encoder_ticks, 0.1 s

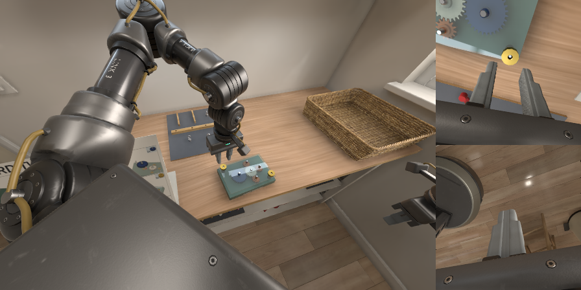R joints 121 40 -124 120 -67 13 -57, 464 -293 960, 0 0 -100, 69 -73 0, 0. L joints 115 29 -112 135 -69 8 -110, 393 200 951, 0 0 -100, -83 55 0, 29. Torso joints 698. Base. Head 33 49. Camera 116 43 1391, 55 36 -75, 55 -83 0
3421,2502,638,3413,1284,2199,1394,0,3354,2384,771,3586,1268,2144,792,29,698,0,0,2048,2428,2604

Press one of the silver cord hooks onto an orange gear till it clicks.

3420,2497,638,3410,1284,2201,1395,0,3381,2447,749,3529,1251,2182,853,29,697,0,0,2048,2428,2604
